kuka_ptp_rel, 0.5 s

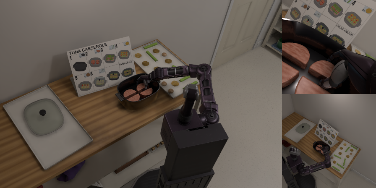R joints 102 22 -110 97 70 -43 72, 539 65 33, -8 23 -97, 93 36 0, 53, tips 12 5 104, 20 71 105, 5 71 106, -8 33 53, -18 33 49. Torso joints 566. Base. Camera -684 495 1398, 63 -22 -74, -26 -96 6

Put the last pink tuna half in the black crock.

PTP_REL {A1 2.54, A2 0.27, A3 1.65, A4 -0.06, A5 4.20, A6 -1.86, A7 -2.48}
GRIP(55.8)
SET_thumb({thumb_x 0.4, thumb_y 1.7, thumb_z 0.0})
SET_ring({ring_x 0.0, ring_y -0.2, ring_z 1.0})
